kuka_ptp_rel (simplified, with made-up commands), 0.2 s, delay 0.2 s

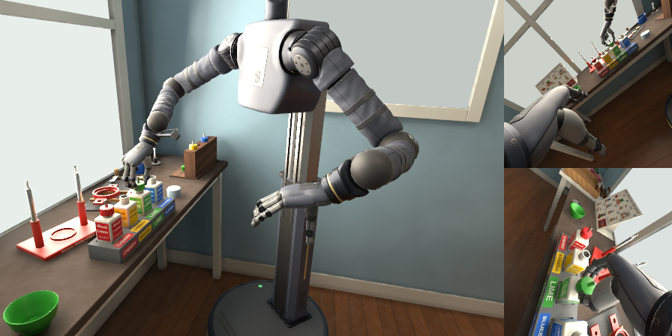R joints 45 49 -81 111 24 -51 50, 470 -142 937, 2 -3 -100, 89 46 0, 29, tips 15 25 124, 24 69 125, 6 71 125, -10 43 56, -22 42 51. L joints -36 33 46 109 96 -81 -72, 290 431 1015, 18 -19 -96, -65 72 -26, 96, tips 15 12 123, 21 -106 124, 4 -106 125, -13 -107 122, -28 -104 102. Torso joints 872. Base. Camera 667 908 1362, -49 -81 -33, -86 51 4

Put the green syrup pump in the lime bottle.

R: PTP_REL {A1 -2.46, A2 -9.13, A3 3.91, A4 -4.58, A5 -4.30, A6 -19.39, A7 16.52}
R: GRIP(14.5)
L: PTP_REL {A1 0.06, A2 -0.10, A3 -0.23, A4 -0.14, A5 -0.16, A6 0.13, A7 -0.20}
SET_torso({t1 1.9})
